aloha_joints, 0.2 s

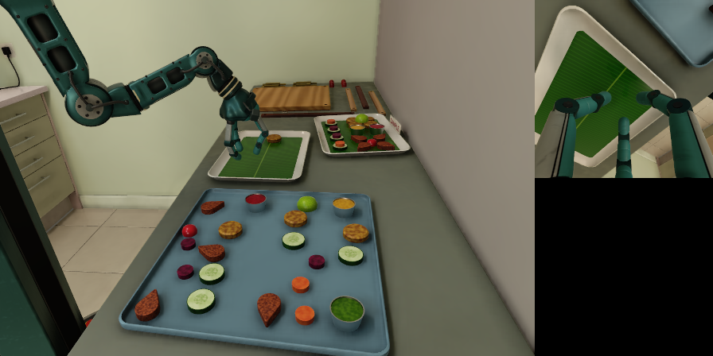R joints -6 6 103 -17 -70 -154, 482 11 67, 3 1 -100, -94 34 -3, 43, tips 0 -30 153, 26 15 152, -26 15 152. Torso joints 746. Base. Camera 287 -838 427, 25 85 -46, 95 -32 -6
[-0.098, 0.105, 1.791, -0.289, -1.230, -2.687, 0.29, 0.000, -0.030, 0.153, 0.026, 0.015, 0.152, -0.026, 0.015, 0.152, 0.746, 0.000, 0.000, 0.000]

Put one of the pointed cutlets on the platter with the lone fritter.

[0.047, 0.000, 1.920, -0.254, -1.260, -2.746, 0.30, 0.000, -0.030, 0.153, 0.026, 0.015, 0.152, -0.027, 0.015, 0.152, 0.746, 0.000, 0.000, 0.000]
